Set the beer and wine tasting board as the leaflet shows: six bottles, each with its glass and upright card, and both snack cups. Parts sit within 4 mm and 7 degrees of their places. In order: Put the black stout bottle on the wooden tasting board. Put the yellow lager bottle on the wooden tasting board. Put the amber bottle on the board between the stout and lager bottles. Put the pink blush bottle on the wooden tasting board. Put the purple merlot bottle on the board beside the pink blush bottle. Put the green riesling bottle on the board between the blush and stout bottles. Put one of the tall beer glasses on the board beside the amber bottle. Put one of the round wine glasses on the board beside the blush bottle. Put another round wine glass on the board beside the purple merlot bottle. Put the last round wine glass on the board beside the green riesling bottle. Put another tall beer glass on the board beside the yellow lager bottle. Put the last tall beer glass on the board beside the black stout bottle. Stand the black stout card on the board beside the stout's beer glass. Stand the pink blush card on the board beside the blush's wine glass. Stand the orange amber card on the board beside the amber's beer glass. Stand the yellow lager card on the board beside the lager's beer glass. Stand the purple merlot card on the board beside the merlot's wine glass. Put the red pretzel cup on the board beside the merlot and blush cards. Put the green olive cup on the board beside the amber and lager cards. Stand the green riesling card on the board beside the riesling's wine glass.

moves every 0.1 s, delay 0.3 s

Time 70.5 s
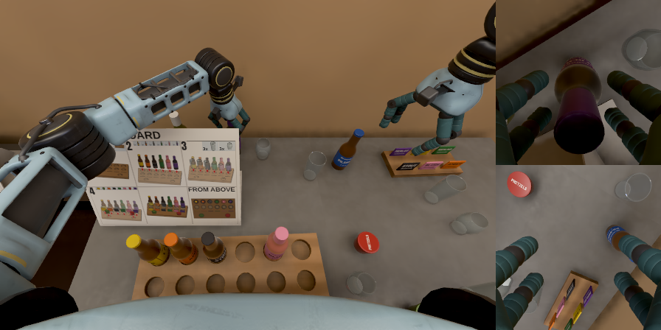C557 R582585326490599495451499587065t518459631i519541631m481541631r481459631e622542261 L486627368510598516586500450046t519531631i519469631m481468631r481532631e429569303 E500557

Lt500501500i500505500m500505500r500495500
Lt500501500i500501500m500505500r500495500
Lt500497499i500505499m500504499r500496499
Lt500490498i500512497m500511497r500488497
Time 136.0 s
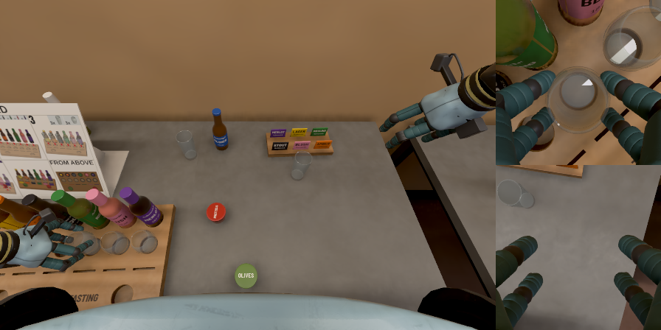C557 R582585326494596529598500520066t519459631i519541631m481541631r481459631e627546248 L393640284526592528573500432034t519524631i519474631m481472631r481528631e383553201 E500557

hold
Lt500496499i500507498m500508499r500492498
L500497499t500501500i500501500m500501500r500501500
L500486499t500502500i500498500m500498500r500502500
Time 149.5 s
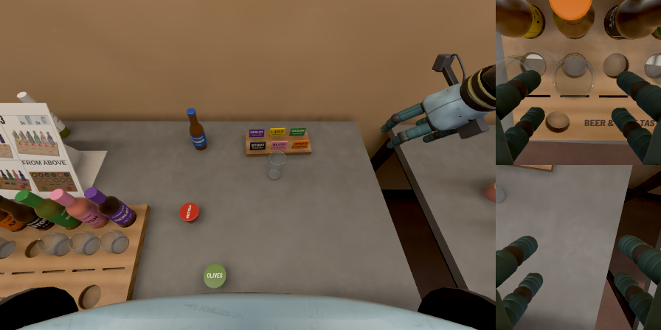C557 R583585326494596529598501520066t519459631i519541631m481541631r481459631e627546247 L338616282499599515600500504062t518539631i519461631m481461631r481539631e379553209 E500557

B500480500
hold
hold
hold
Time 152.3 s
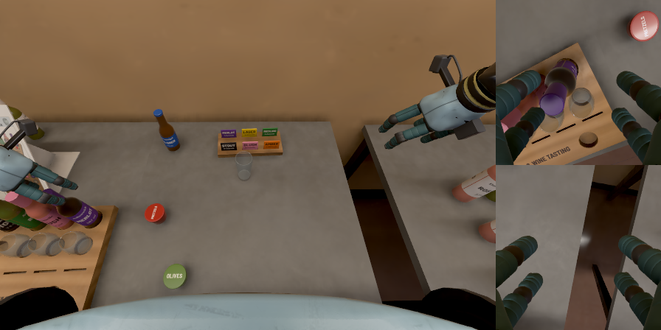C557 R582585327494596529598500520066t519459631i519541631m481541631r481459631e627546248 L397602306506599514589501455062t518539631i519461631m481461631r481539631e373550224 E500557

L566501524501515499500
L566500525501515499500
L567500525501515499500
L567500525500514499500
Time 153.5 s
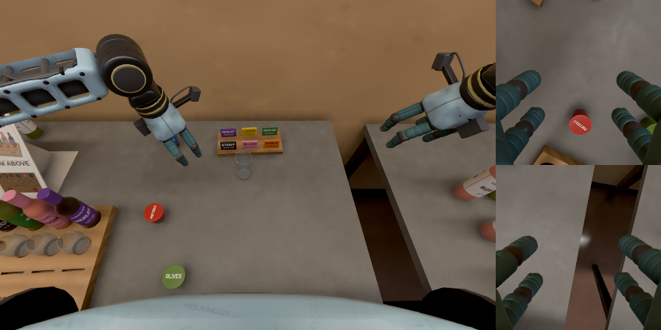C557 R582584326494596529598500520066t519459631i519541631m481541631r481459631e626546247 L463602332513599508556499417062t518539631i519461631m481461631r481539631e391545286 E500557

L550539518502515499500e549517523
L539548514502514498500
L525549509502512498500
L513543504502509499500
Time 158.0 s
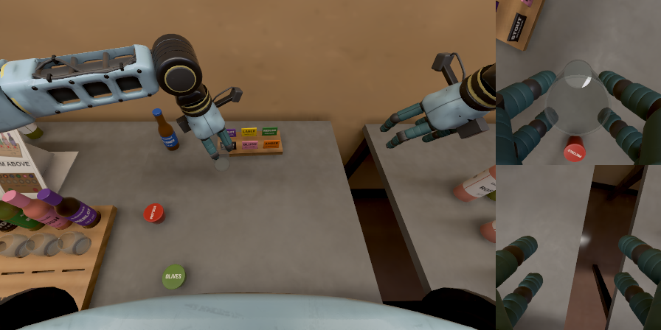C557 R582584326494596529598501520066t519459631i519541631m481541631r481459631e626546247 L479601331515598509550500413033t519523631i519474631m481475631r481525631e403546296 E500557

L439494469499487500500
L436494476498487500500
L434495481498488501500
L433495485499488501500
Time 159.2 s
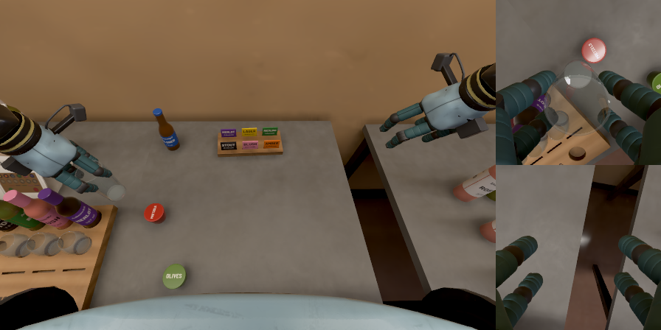C557 R582584326494596529598501520066t519459631i519541631m481541631r481459631e627546247 L417595306511598513580499440033t519523631i519474631m481475631r481525631e372548236 E500557

L443495462499488501500
L442494465499487501500
L440494469499487501500
L437494476499487501500e511502481
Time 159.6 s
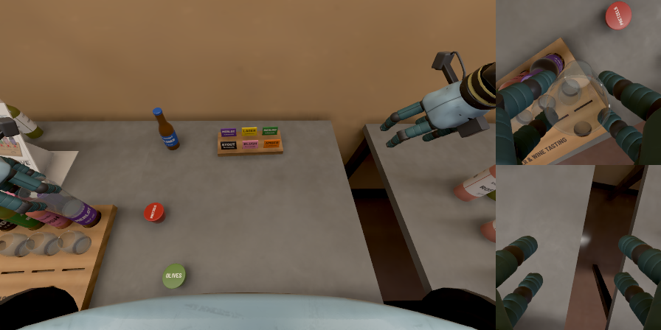C557 R582583326494596529598500520066t519459631i519541631m481541631r481459631e627546248 L397592295509598515587500450033t519523631i519474631m481475631r481525631e376551215 E500557

L434494483499487500500e504502494
L433495488499488500500e499500502
L432497492500488501500e495499509
L433502494500488502500
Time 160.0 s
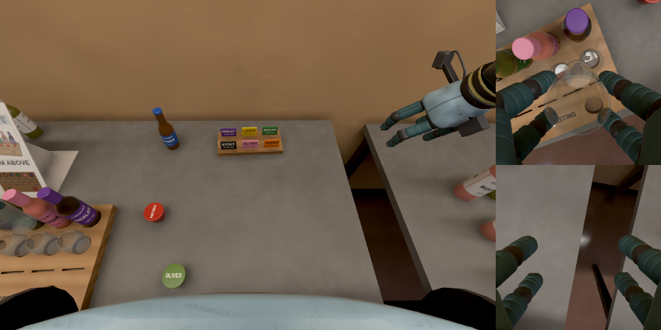C557 R582583327494596529598500520066t519459631i519541631m481541631r481459631e627546248 L379591287507598516592500462033t519523631i519474631m481475631r481525631e382553204 E500557

L434509495500488502500
L438521495500488501500
L444532495500488501500
L454544495500488502500
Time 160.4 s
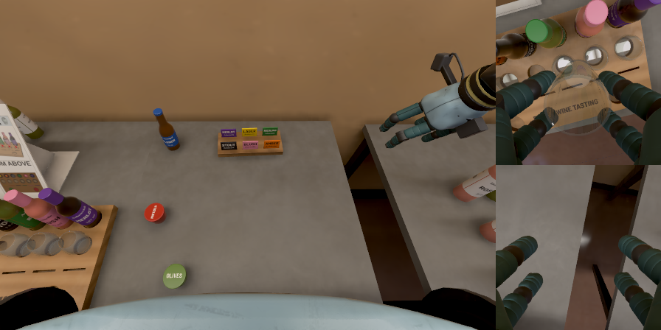C557 R582584326494596529598500520066t519459631i519541631m481541631r481459631e627546248 L357591284506598516597498475033t519523631i519474631m481475631r481525631e381554205 E500557

L463553496500488502500
L475559496500488502500e497506508
L484560497500489502500e498508507
L492552497500491502500e498508506
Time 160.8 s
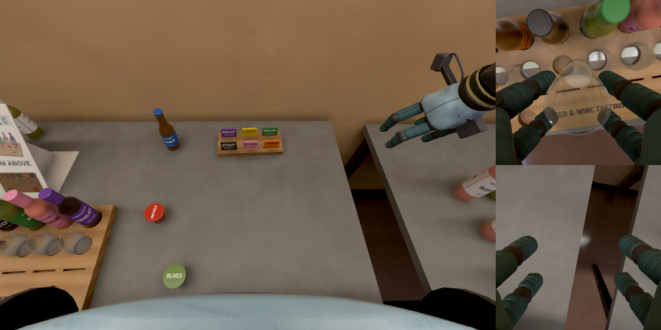C557 R582584326494596529598500520066t519459631i519541631m481541631r481459631e627546248 L336603283504599517599498490033t519523631i519474631m481475631r481525631e378552210 E500557

L496541498500493501500
L499525498500496501500
hold
hold
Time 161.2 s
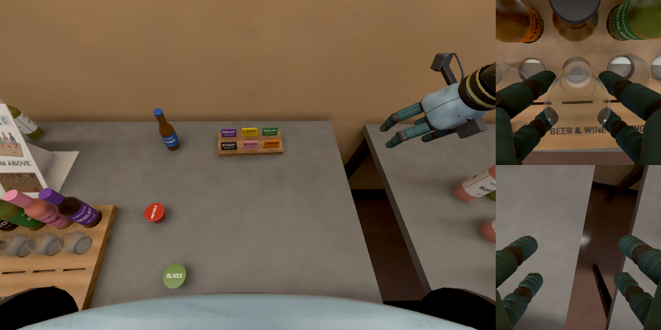C557 R582584326494596529598500520066t519459631i519541631m481541631r481459631e627546248 L331620282501599516600499501033t519523631i519474631m481475631r481525631e377555214 E500557

hold
hold
hold
hold
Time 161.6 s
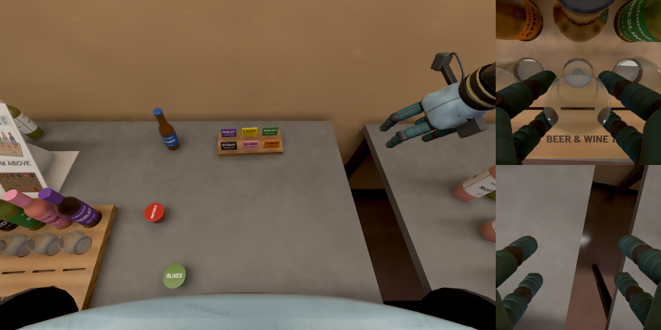C557 R582584326494596529598500520066t519459631i519541631m481541631r481459631e627546248 L330627282500599516600500505033t519523631i519474631m481475631r481525631e377555214 E500557

Lt500491498i501515496m501515495r501486496
L502499499
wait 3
L501500500t499491498i501515496m501515496r501486496
L501502500499500500500
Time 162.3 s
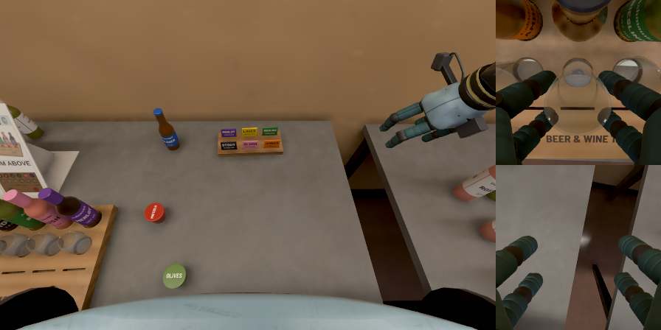C557 R582584326494596529598500520066t519459631i519541631m481541631r481459631e627546248 L330627282500599516600500505033t519523631i519474631m481475631r481525631e377555214 E500557

L501507500i501515496m501515496r501486496
L501511499i501515496m501515496r501486496
L500513499i501515496m501515496r501486496
L500511499i501515496m501515496r501486496
Li501515496m501515496r501486496
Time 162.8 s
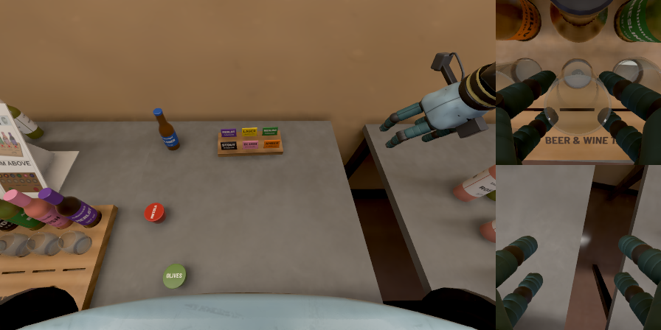C557 R582584326494596529598500520066t519459631i519541631m481541631r481459631e627546248 L330628282500599515600500504033t518524631i519474631m481475631r481525631e376555215 E500557

L501502499500500501500i501515496m501515496r501486496
Li501515496m501515496r501486496
Li501515496m501515496r501486496
Li501515496m501515496r501486496
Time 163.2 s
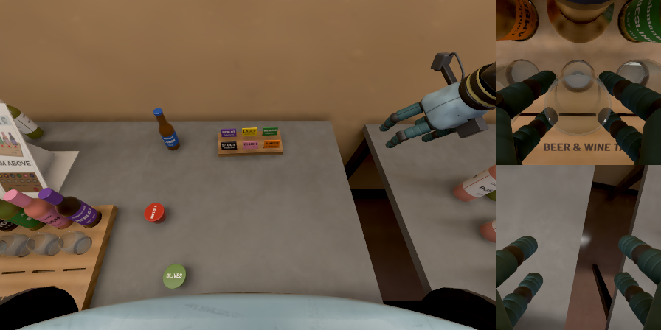C557 R582584326494596529598500520066t519459631i519541631m481541631r481459631e627546248 L330632282500599515600500505033t518524631i519474631m481475631r481525631e376555216 E500557

Li501515496m501515496r501486496
Lt500495499i501508498m501508498r501493498
L501499499t500501500i500499500m500499500r500499500
L501498499t500502500i500498500m500498500r500502500
Lt500504500i500496500m500496500r500504500
L500491499t500511500i500490500m500490500r500511500
L500480499t500512500i500490500m500490500r500511500
L502465500500503500500t500508500i500494500m500494500r500506500
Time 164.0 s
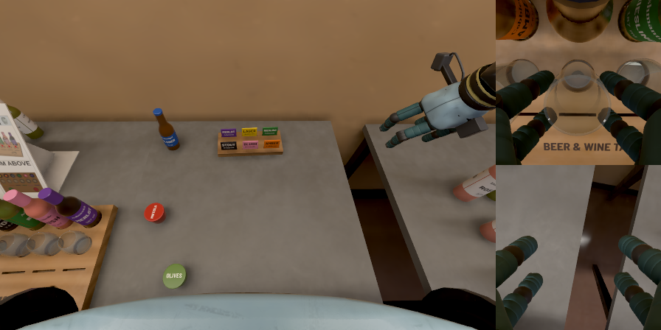C557 R582584326494596529598500520066t519459631i519541631m481541631r481459631e627546248 L330632282499599515600500505036t518525631i519472631m481473631r481526631e376555216 E500557

L505450501499507502500t500502500
L511442503499511503500i500501500e503495491
L520439506499513503500e503498492
L531444509499514503500
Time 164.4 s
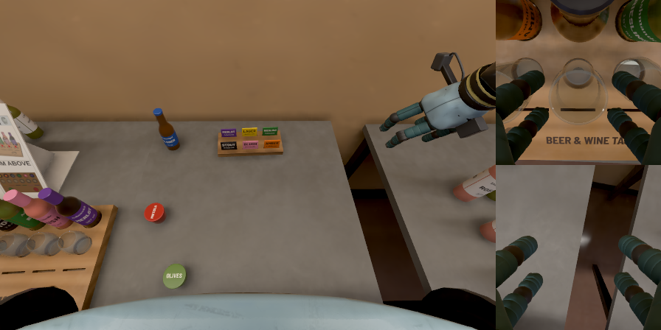C557 R582584326494596529598500520066t519459631i519541631m481541631r481459631e627546248 L330628282499599515600500504054t518535631i519465631m481465631r481535631e377554215 E500557

L542453514498514503500
L551466517498514504500
L558478520499515504500
L562489521499515503500
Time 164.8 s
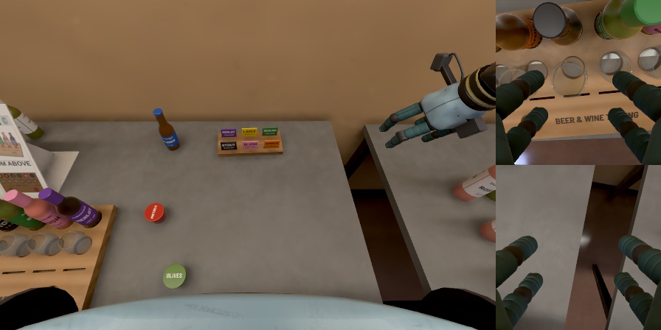C557 R582584327494596529598500520066t519459631i519541631m481541631r481459631e627546248 L336607284497599515599504490055t518536631i519464631m481464631r481536631e378553211 E500557

L564497522500515503500e498501505
L565502522500514502500
L565505523500514502500
L564506524500514503500
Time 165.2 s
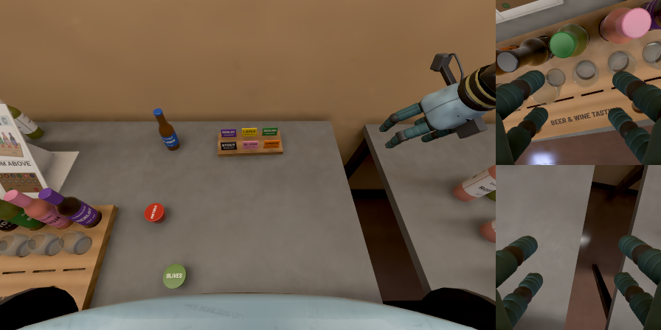C557 R582584326494596529598500520066t519459631i519541631m481541631r481459631e627546248 L354598291494599514596509474055t518536631i519465631m481464631r481536631e378552210 E500557

L564507525500515503500
L564506526501515503500e490499536
L563506526501515502500
L562506527502514502500
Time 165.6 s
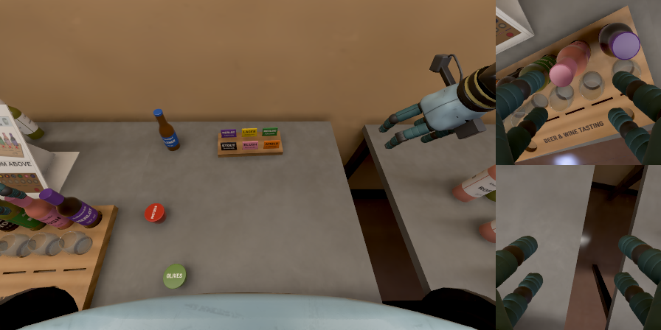C557 R582585327494596529598500520066t519459631i519541631m481541631r481459631e627546248 L375600299492599514590513459055t518536631i519465631m481464631r481536631e376551215 E500557

L562506528502514502500
L562506528502514503500
L561506529501515503500
L561506531502515503500
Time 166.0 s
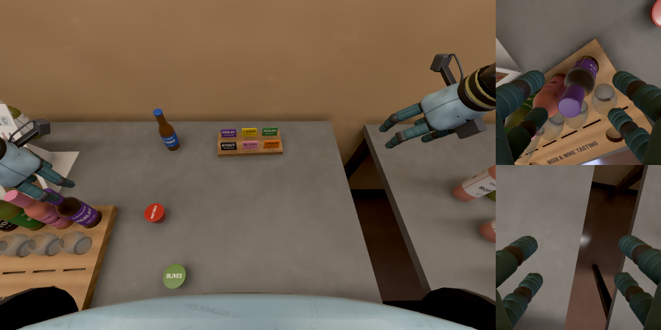C557 R582585326494596529598500520066t519459631i519541631m481541631r481459631e627546248 L395601308491598516581517444055t518536631i519465631m481464631r481536631e373550228 E500557

L560507532502515502500
L560506533502514502500
L559506533502514502500
Re500500502 L559506533503515503500e531497562
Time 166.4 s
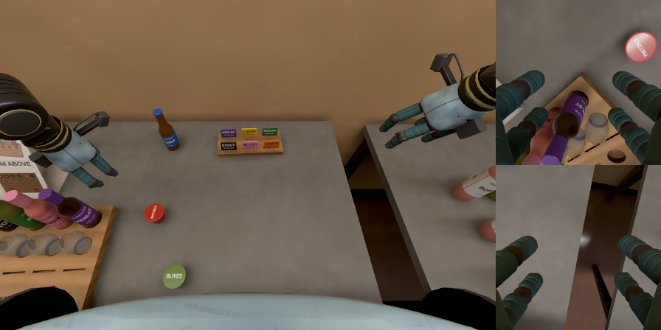C557 R582585326494596529598500520066t519459631i519541631m481541631r481459631e627546247 L416604318489598519570521432055t518536631i519465631m481464631r481536631e373548249 E500557

L558506534503515502500
L557506536504515502500
L556506537503515502500
L556507537504514502500
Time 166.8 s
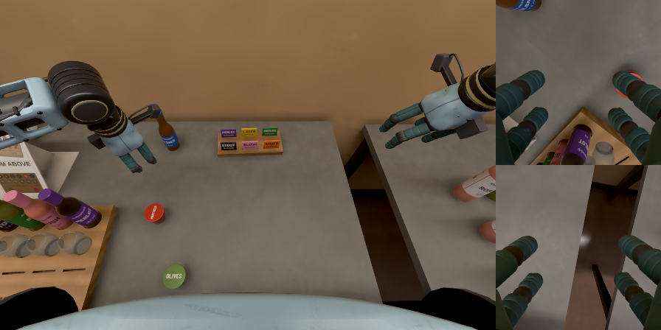C557 R582585326494596529598500520066t519459631i519541631m481541631r481459631e627546247 L435606330489597523557525422055t518536631i519465631m481464631r481536631e380548271 E500557

L555509537504514502500
L554514536504514502500e549505536
L552521536504515502500e548507530
L547530533504515502500
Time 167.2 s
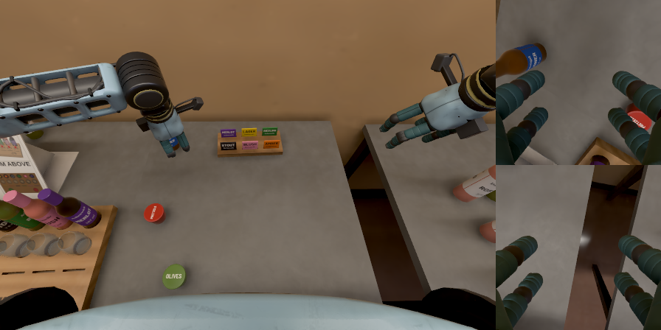C557 R582585326494596529598500520066t519459631i519541631m481541631r481459631e626546247 L454608343490596527543528414055t518536631i519465631m481464631r481536631e394548289 E500557

L542540529505515501500
L533549523505515501500
L525556517505515501500
L515555510505513501500e521525503
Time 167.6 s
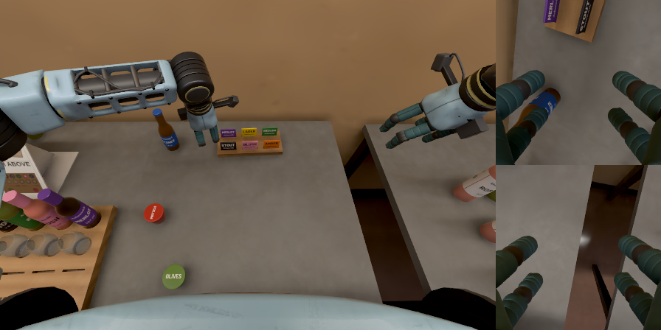C557 R582584326494596529598500520066t519459631i519541631m481541631r481459631e626546247 L472614355492595531527532409055t518536631i519465631m481464631r481536631e410551300 E500557

L508549505504511500500
L503535501503508500500
L500520499
hold
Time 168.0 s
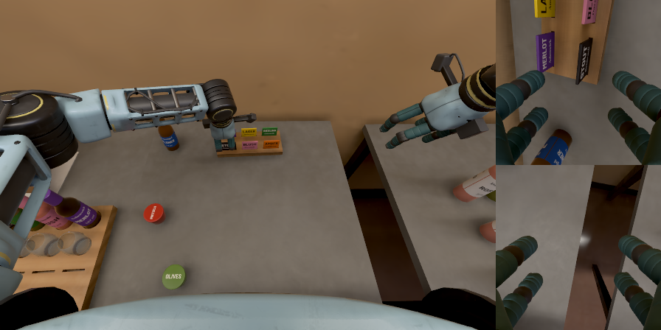C557 R582585326494596529598500520066t519459631i519541631m481541631r481459631e626546247 L481629362495593535513536408055t518536631i519465631m481464631r481536631e421559303 E500557

L499502499
hold
hold
hold
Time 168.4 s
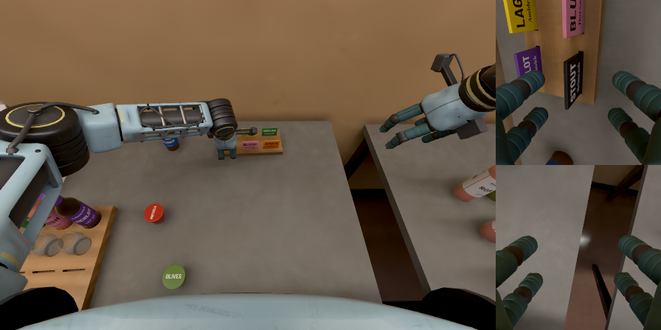C557 R582585326494596529598500520066t519459631i519541631m481541631r481459631e626546247 L482641363498592538505538408055t518536631i519465631m481464631r481536631e423563303 E500557

hold
L498500499
hold
hold
L498499499
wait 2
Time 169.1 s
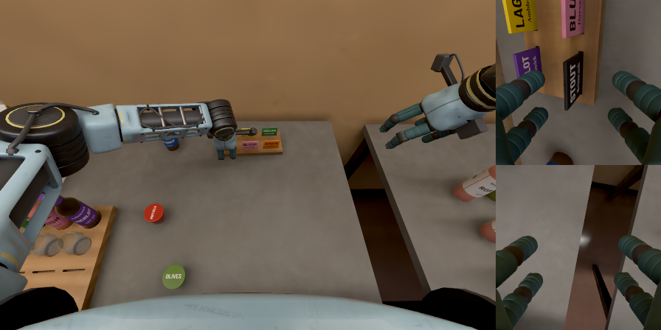C557 R582585326494596529598501520066t519459631i519541631m481541631r481459631e626546247 L482641363498592539505539408055t518536631i519465631m481464631r481536631e423563303 E500557

hold
Lt500493500i500505500m500505500r500496500
Lr500495500
Lm500505500r500494499
Lt500494500i500504500m500505500r500494499
Lt500494500i500504500m500504500r500494499
Lt500494500i500504500m500504500r500495500
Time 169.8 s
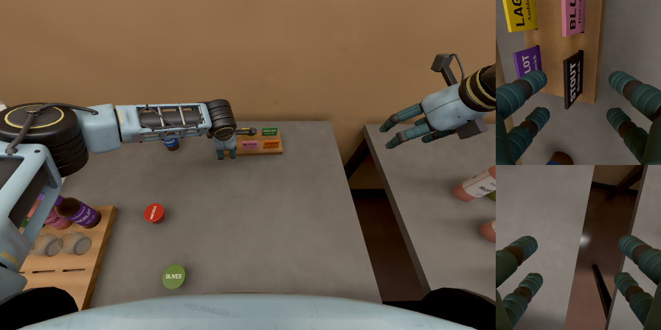C557 R582585326494596529598501520066t519459631i519541631m481541631r481459631e626546247 L482641363498592538505539408050t518533631i519466631m481466631r481534631e422563303 E500557

Lt500494500r500496500
Lt500494500r500496500
Lt500494500r500496500
Lt500494500r500496500
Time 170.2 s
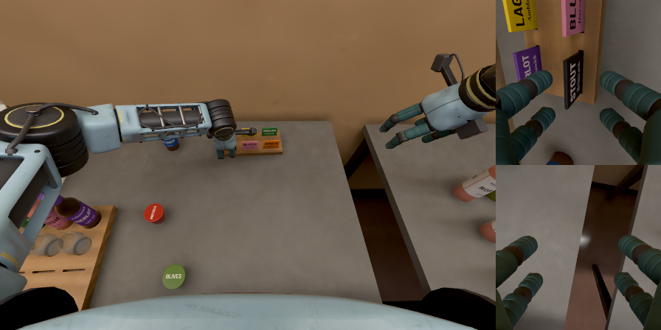C557 R582585326494596529598501520066t519459631i519541631m481541631r481459631e626546247 L482641363498592538505539408036t518524631i519471631m481471631r481527630e422563303 E500557

Lt500493499r500496500
Lt500493499r500496500
Lt500493498r500496499
Lt500493498r500495499
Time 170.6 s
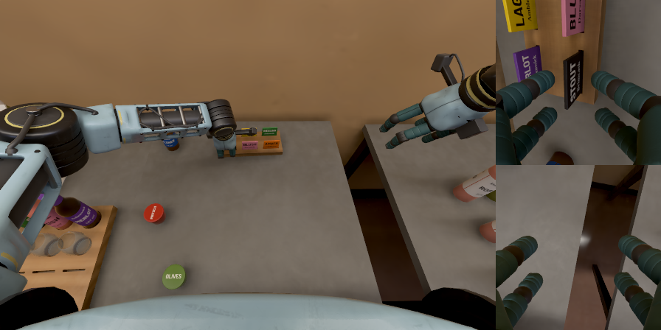C557 R582585326494596529598501520066t519459631i519541631m481541631r481459631e626546247 L482641363498592538505539408029t518518631i519473631m481473631r481523630e422563303 E500557

Lt500493498
Lt500494499r500496500
Lt500495499r500496500
Lr500496499
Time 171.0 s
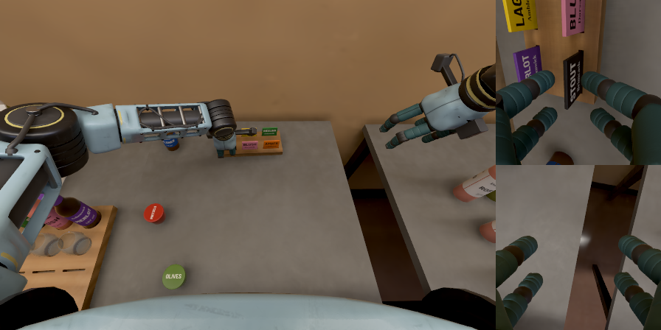C557 R582585326494596529598501520066t519459631i519541631m481541631r481459631e626546247 L482641363498592538505539408021t518510630i519473631m481473631r481519630e422563303 E500557

Lr500496499
Lr500496499
Lr500496499
Lr500496499
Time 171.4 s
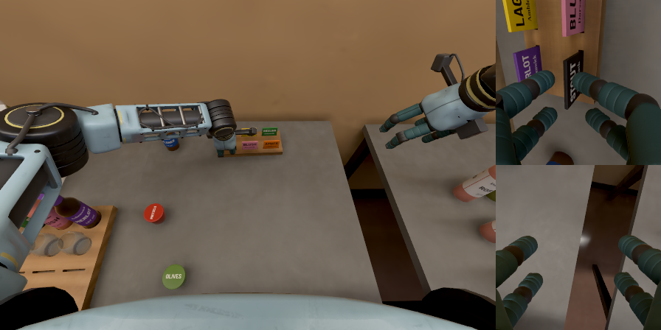C557 R582585326494596529598501520066t519459631i519541631m481541631r481459631e626546247 L482641363498592538505539408014t518503628i519473631m481473631r481514629e422563303 E500557

Lr500496499
Lr500496499
Lr500496499
L499505501r500492498
L499515506
L499520508501500500500
L499520508
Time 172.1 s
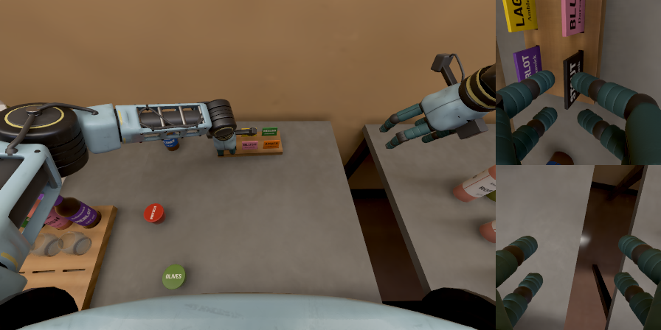C557 R582585326494596529598501520066t519459631i519541631m481541631r481459631e626546247 L482641363498592538505539408013t518502628i519473631m481473631r481506627e422563303 E500557

L499514505
hold
hold
hold
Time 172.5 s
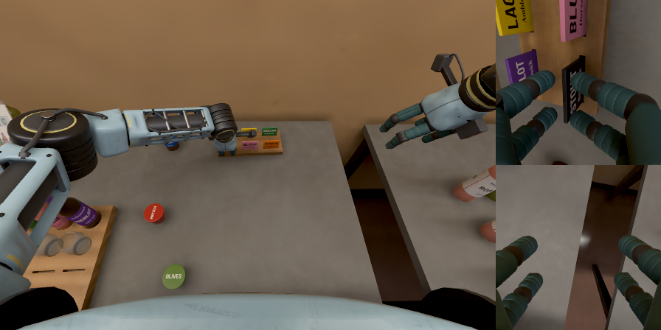C557 R582585326494596529598500520066t519459631i519541631m481541631r481459631e626546247 L482647365498592539505539408013t518502628i519473631m481473631r481500626e425567303 E500557

hold
Li500508501m500508501
Li500507502m500507502
Li500507502m500507502
Li500509500m500509500
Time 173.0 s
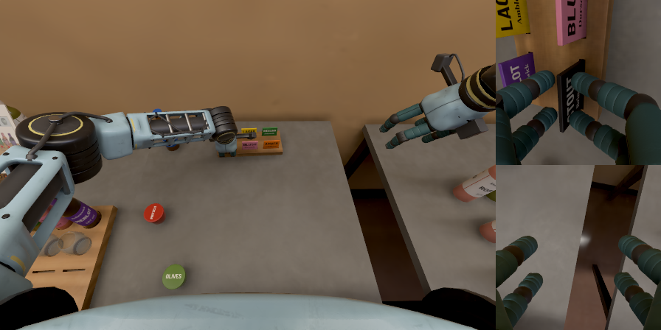C557 R582585326494596529598501520066t519459631i519541631m481541631r481459631e626546247 L482649366498592539505539408013t518502628i519473631m481473631r481500626e426568303 E500557

Li500511499m500511499
Li500511498m500511498
Li500511498m500512498
Lt500498499i500512497m500513497
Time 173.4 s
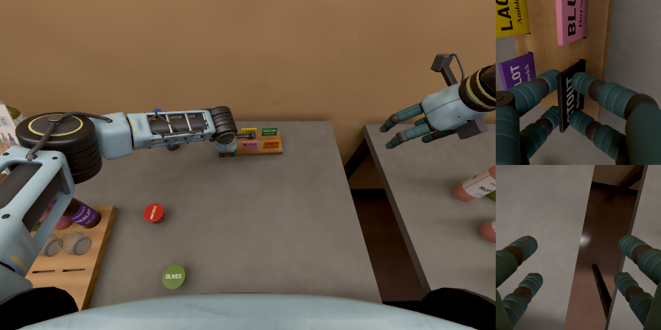C557 R582585326494596529598501520066t519459631i519541631m481541631r481459631e626546247 L482649366498592539505539408006t518502628i519480633m481479633r481500626e426568302 E500557

Lt501497499i500512497r500497499
Lt501495498r500495498
Lt501493496r500492496
Lt500491495r500490494
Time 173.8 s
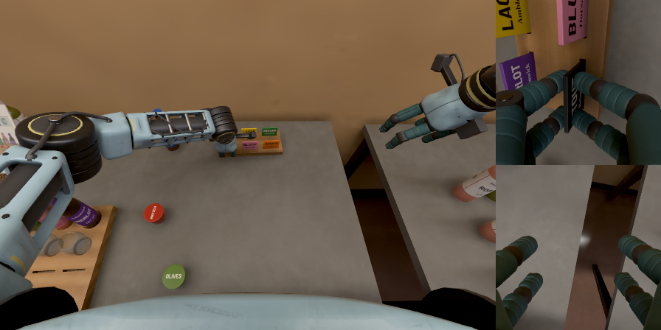C557 R582585326494596529598501520066t519459631i519541631m481541631r481459631e626546247 L482648366498592539505539408000t518503629i519487633m481487633r481502626e426568303 E500557

hold
hold
L499487499
L498473499
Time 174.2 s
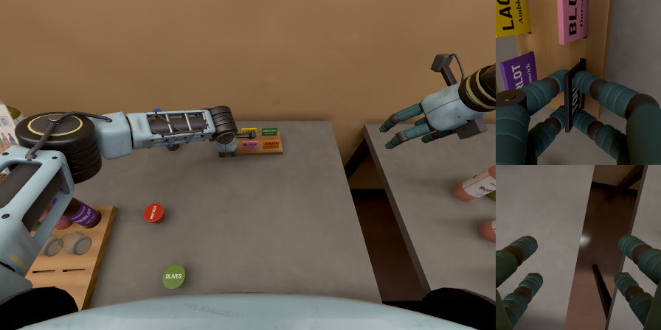C557 R582585326494596529598501520066t519459631i519541631m481541631r481459631e626546247 L482648366498592539505539408000t519503628i519488633m481487633r481501626e426568303 E500557

L496454498e485475502
L491443495e478469500
L483438491500500499500e471467497
L475439487e464470491
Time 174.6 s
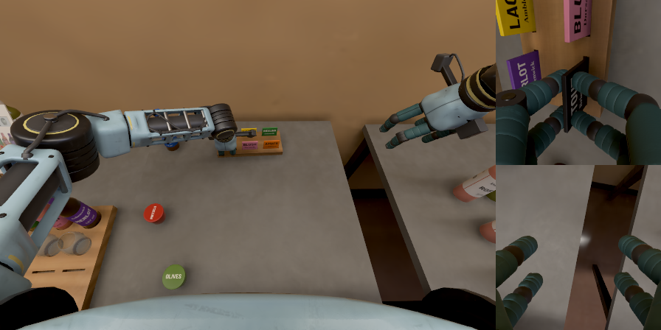C557 R582585326494596529598501520066t519459631i519541631m481541631r481459631e626546247 L482645366498592539505539408000t519502628i519487633m481487633r481501626e425566303 E500557

L465445483e458472485
L456451479499500499500
L448462475499500499500
L443470472
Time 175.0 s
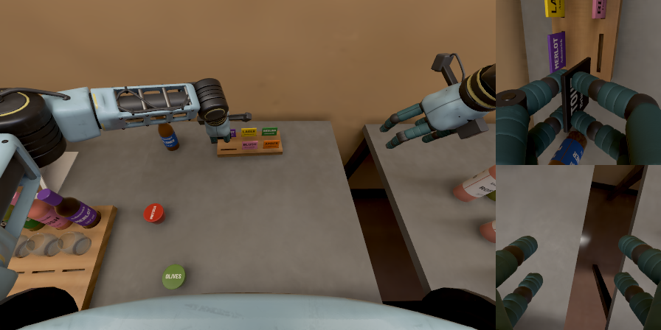C557 R582585326494596529598501520066t519459631i519541631m481541631r481459631e626546247 L477626364499592540505540408000t519502628i519487633m481487633r481501626e415556302 E500557

L440478471
L438484469499500499500
L438488468e455496447
L438490468e459497443
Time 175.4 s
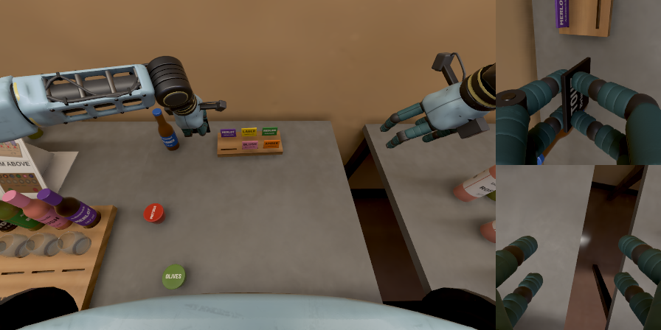C557 R582584326494596529598501520066t519459631i519541631m481541631r481459631e626546247 L462611357500592540506540408000t519502628i519487633m481487633r481501626e398549293 E500557

L438490467500500499500e466498439
L438490466
L439490465
L440490464
